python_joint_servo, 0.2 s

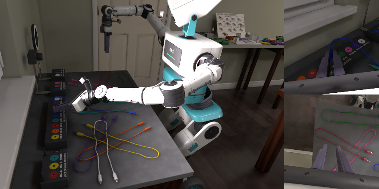R joints -22 119 26 95 -63 88 -163, 419 -439 921, 0 0 -100, 0 100 0, 30. L joints 85 32 -103 77 -138 18 54, 737 87 807, 77 -44 -47, -50 -87 0, 10. Torso joints 215. Base. Camera 668 994 1370, -31 -82 -47, -95 31 9
right.servo_j([-0.392, 2.080, 0.450, 1.655, -1.102, 1.543, -2.853])
right.gripper.move(0.030)
left.servo_j([1.492, 0.560, -1.806, 1.338, -2.407, 0.323, 0.934])
left.gripper.move(0.010)
torso.move(0.215)
base.move(0.000, 0.000, 0.000)

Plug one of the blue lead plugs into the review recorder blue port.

left.servo_j([1.481, 0.554, -1.804, 1.324, -2.411, 0.314, 0.932])
left.gripper.move(0.000)
